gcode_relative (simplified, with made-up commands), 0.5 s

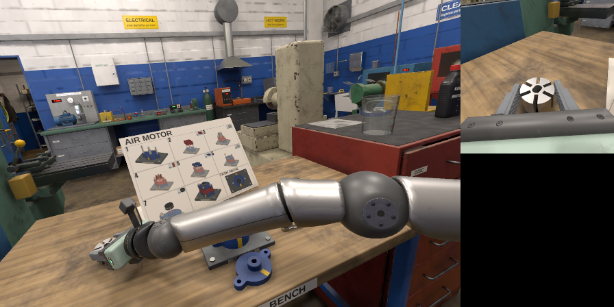R 901 -381 33, 80 -50 -33, -53 -85 0, 55. Base. Camera 623 102 377, -11 -95 -29, -98 15 -11

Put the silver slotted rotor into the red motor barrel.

G91 G1 X-20.7 Y10.4 Z19.0 A-0.3 B0.1 C-2.8 S45.2
